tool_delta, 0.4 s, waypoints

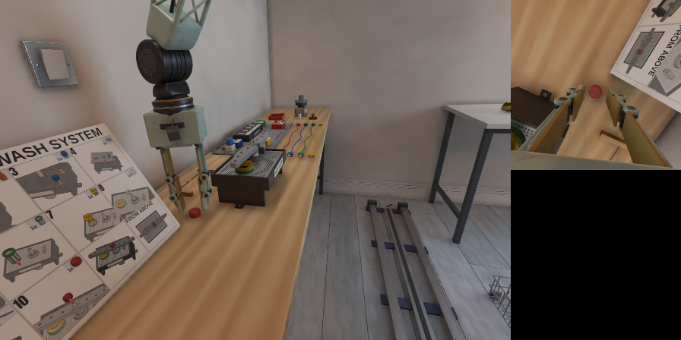R -190 317 574, 0 100 0, -100 0 -3, 50. Base. Camera 1162, -3 39 92, 100 7 0

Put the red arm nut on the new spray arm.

R501499518500500500500 B500500500
